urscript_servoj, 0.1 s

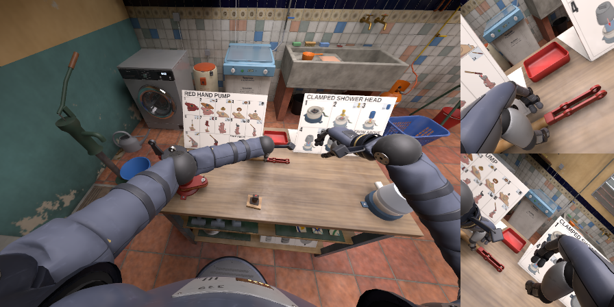R joints 17 55 -9 126 44 -70 27, 522 -295 230, 25 5 -97, 95 16 26, 31, tips 15 24 124, 24 70 126, 7 70 126, -10 41 66, -22 39 59. L joints 63 -7 -85 53 30 -58 75, 631 -131 37, 1 -13 -99, -100 2 -1, 34, tips 15 -22 125, 24 -71 125, 6 -71 126, -10 -40 66, -21 -39 60. Torso joints 786. Base. Head 5 50. Camera 127 6 644, 64 5 -76, 8 -100 0
servoj([0.2886, 0.9616, -0.1539, 2.1931, 0.7597, -1.2204, 0.4687]) # right
rq_move(172) # right
set_thumb([0.015, 0.024, 0.124]) # right
set_index([0.024, 0.070, 0.126]) # right
set_middle([0.007, 0.070, 0.126]) # right
set_ring([-0.010, 0.041, 0.066]) # right
set_little([-0.022, 0.039, 0.059]) # right
servoj([1.0971, -0.1179, -1.4888, 0.9177, 0.5157, -1.0112, 1.3014]) # left
rq_move(164) # left
set_thumb([0.015, -0.022, 0.125]) # left
set_index([0.024, -0.071, 0.125]) # left
set_middle([0.006, -0.071, 0.126]) # left
set_ring([-0.010, -0.040, 0.066]) # left
set_little([-0.021, -0.039, 0.060]) # left
set_torso([0.786])
set_base([0.000, 0.000, 0.0000])
set_head([0.0797, 0.8709])

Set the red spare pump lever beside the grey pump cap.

rq_move(173) # right
set_middle([0.007, 0.069, 0.125]) # right
set_ring([-0.010, 0.040, 0.066]) # right
set_little([-0.021, 0.039, 0.059]) # right
servoj([1.0921, -0.1207, -1.4898, 0.9091, 0.5111, -1.0032, 1.3020]) # left
set_thumb([0.015, -0.023, 0.125]) # left
set_index([0.024, -0.071, 0.126]) # left
set_middle([0.006, -0.070, 0.125]) # left
set_base([0.000, 0.000, -0.0004])
set_head([0.0818, 0.8709])
